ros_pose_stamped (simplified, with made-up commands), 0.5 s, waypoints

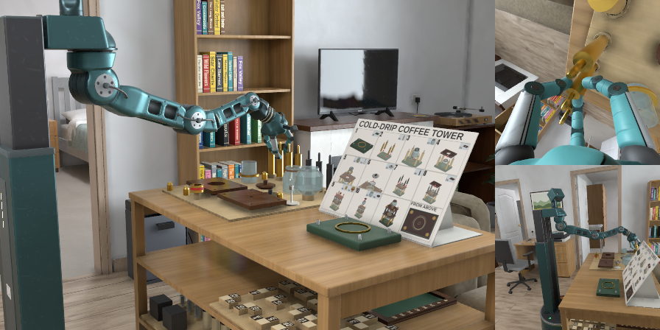R 803 149 928, 38 21 -90, -90 32 -31, 20, tips 0 -18 152, 15 9 152, -16 9 152. Base. Camera -472 -1608 1273, 53 83 -18, 84 -54 -1
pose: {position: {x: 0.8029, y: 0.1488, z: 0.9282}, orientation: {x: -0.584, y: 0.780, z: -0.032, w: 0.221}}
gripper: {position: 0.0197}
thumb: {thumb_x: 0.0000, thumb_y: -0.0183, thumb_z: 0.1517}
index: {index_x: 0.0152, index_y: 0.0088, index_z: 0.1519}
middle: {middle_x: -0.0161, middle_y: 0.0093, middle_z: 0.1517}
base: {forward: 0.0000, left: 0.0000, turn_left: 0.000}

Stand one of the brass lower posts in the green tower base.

pose: {position: {x: 0.8036, y: 0.1499, z: 0.9303}, orientation: {x: -0.583, y: 0.780, z: -0.031, w: 0.224}}
gripper: {position: 0.0052}
thumb: {thumb_x: 0.0000, thumb_y: -0.0040, thumb_z: 0.1443}
index: {index_x: -0.0048, index_y: -0.0022, index_z: 0.1400}
middle: {middle_x: 0.0035, middle_y: -0.0015, middle_z: 0.1402}
